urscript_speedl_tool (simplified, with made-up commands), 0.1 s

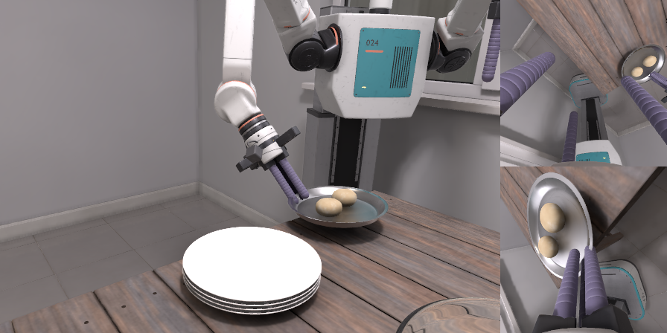R 109 293 734, 56 76 -34, -77 33 -54, 12. L 441 32 631, 0 100 0, -98 0 -21, 116. Camera 332, 1 30 95, 100 -3 0

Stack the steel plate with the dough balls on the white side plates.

right: speedl(in_tool([0.092, 0.054, -0.070, -0.02, -0.05, 0.02]), a=5)
right: rq_move(255)
left: speedl(in_tool([0.000, 0.000, 0.000, 0.00, 0.00, 0.00]), a=5)
left: rq_move(0)
